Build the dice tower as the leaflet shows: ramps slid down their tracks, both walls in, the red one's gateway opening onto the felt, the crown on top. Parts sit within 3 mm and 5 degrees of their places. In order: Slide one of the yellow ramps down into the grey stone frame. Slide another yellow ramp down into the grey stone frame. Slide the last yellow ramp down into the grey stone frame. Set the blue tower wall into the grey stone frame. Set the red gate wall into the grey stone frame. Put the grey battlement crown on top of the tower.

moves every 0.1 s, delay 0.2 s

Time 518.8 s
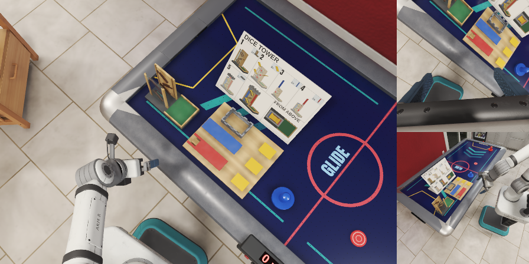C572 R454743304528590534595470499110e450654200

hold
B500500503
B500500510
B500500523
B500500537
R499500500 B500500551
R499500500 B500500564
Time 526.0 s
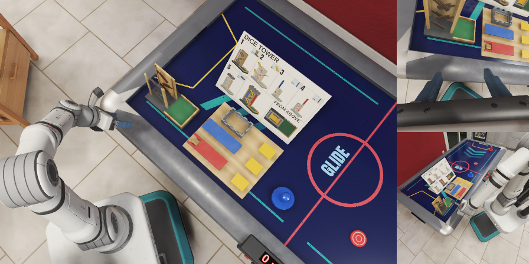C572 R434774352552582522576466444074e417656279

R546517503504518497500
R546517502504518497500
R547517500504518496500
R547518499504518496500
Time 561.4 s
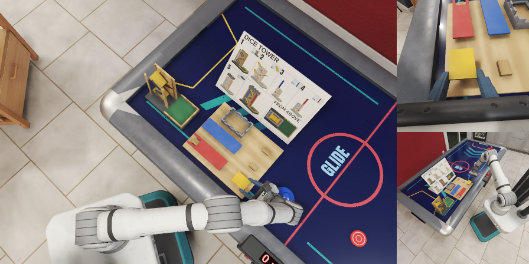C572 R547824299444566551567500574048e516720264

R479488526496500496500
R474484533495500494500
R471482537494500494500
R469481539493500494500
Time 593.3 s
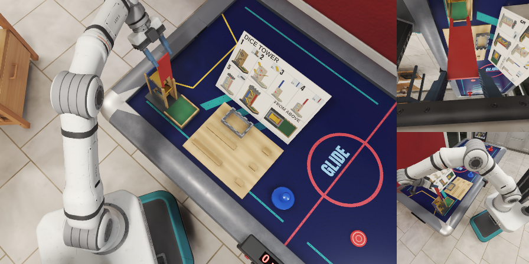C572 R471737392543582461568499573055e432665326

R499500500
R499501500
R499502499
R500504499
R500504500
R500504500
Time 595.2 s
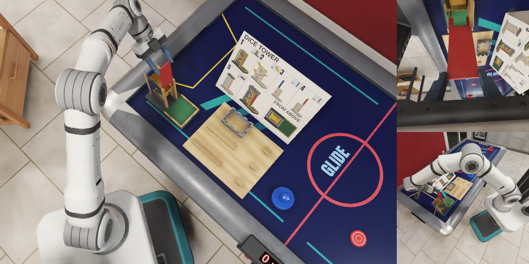C572 R471753392543582461568499573055e433669330

R501535499
R501534500
R501532500
R501525499
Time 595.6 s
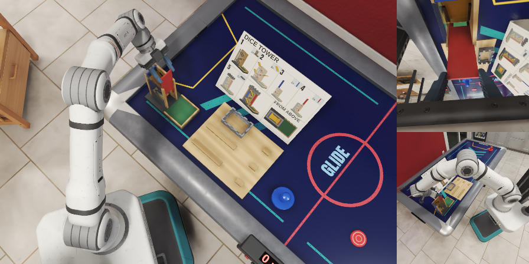C572 R471768392543582462568499574055e434675335

R501518499
R501512499
R501507499
R501503499
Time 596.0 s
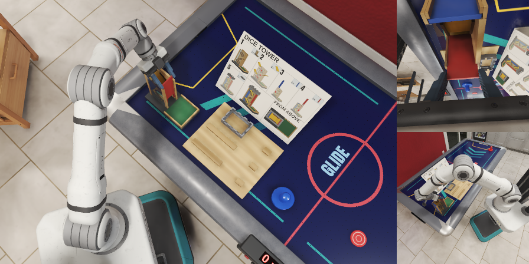C572 R471780392543582462568499574055e434680339

R501501499500500500511
hold
hold
hold
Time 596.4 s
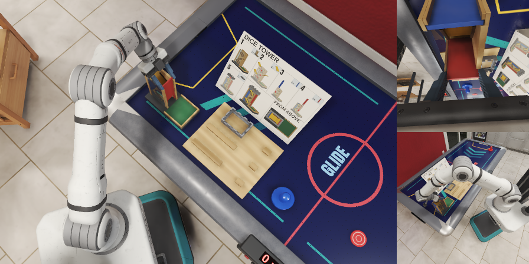C572 R471781392543582462568499574055e434681339

hold
hold
R500495500
R501490500
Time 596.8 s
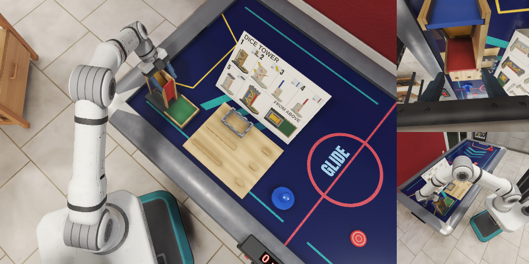C572 R471782392543582462568499574066e434681339

R504486498501500501503
R508485497503500504507
R515489495506500507500
R520495493508500509506
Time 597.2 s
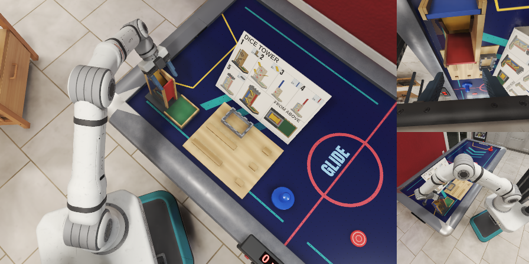C572 R472777392542583462568499574072e435679338

R526505491510500511500
R529513490512500512506
R530518489512500513500
R530520489512500513506
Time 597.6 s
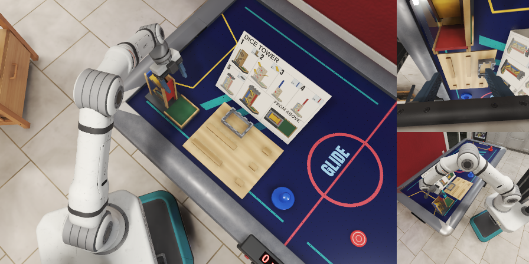C572 R482777389529592474568500574083e442672331

R530522490513500513500
R530522490513500513506
R530522490512501514500
R530522490512501514503
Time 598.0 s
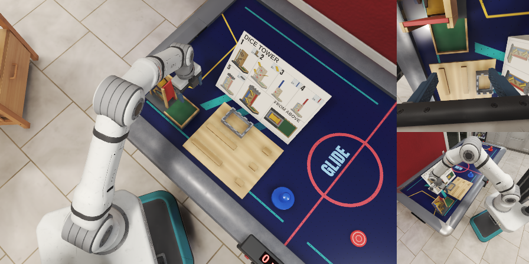C572 R495787384510599492567499574095e454671325

R530522490512500513500
R530521490512500513500
R530521490513500513500
R530521489513500513500
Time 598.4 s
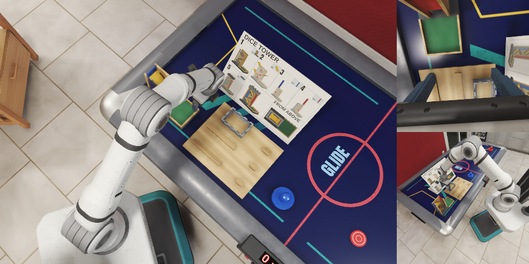C572 R508796380490599509568500573100e469675320

R530520489512500513500
R530520490512500513500
R530520490512500513500
R530520489513500513500
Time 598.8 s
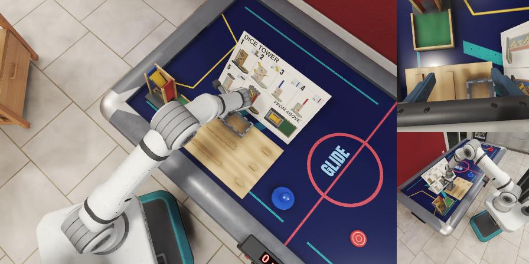C572 R521805375471592527568500574100e485686315

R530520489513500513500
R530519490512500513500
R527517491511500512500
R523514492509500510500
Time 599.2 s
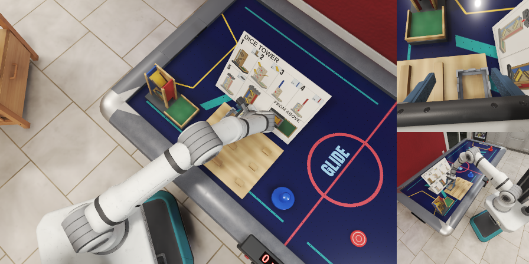C572 R534814370454578542567500574100e501704309

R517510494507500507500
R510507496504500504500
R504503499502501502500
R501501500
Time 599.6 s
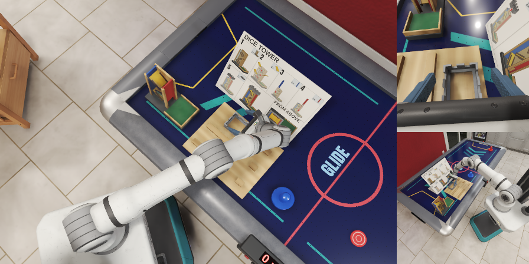C572 R543819367444565551567500574100e510724303

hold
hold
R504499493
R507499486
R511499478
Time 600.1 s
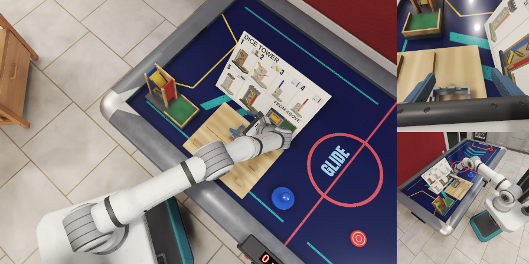C572 R544820367443564552568500574100e511727302

R514499473500501500500
R516498470500502500500
R515498471
R512499477
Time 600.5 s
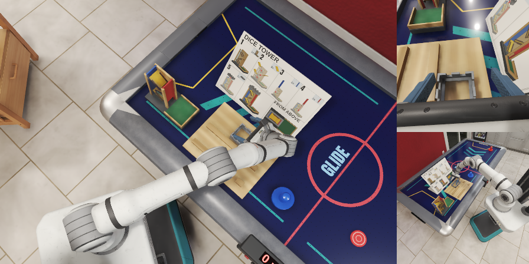C572 R548819358444564552568500573100e513727297

R509500484500501500500
R504500492
hold
R500500500
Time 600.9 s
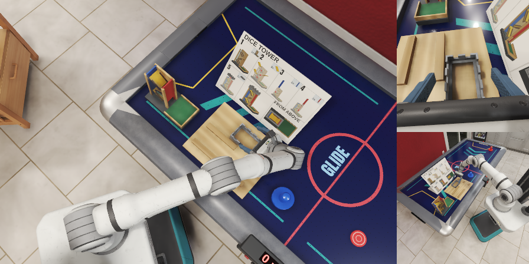C572 R553819348445564553569500572100e515727291

hold
hold
R497504502
R495509505500499500497
R494513506
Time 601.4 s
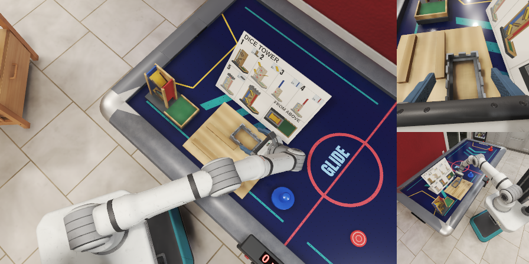C572 R554819347445564553570500572100e516727290

R496516505
R497517502500500499495
R499515501500500499492
R500512500
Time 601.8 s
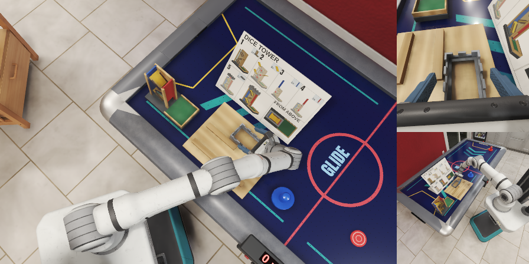C572 R552824349444564553569500572097e515731292

R500509500
hold
hold
R500500500500500500482
